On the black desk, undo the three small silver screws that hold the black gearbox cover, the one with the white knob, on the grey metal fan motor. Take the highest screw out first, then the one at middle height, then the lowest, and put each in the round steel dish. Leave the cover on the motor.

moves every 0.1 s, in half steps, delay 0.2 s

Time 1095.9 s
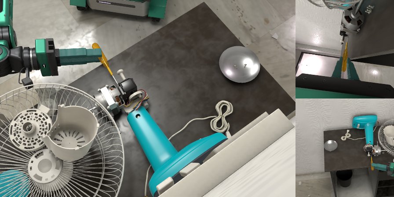C571 R461718361597516515485599491017e385688451

R510498499
R505500505502498502500
R505500505
hold
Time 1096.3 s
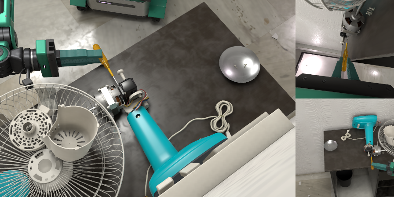C571 R462717360598515515486599491017e386689450

hold
hold
R503498510
R500498514
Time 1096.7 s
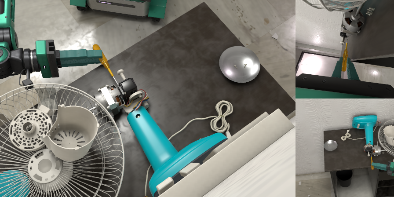C571 R462717360598515516486599491017e386689450

R500500516
R502500512
R503500508
R503496504
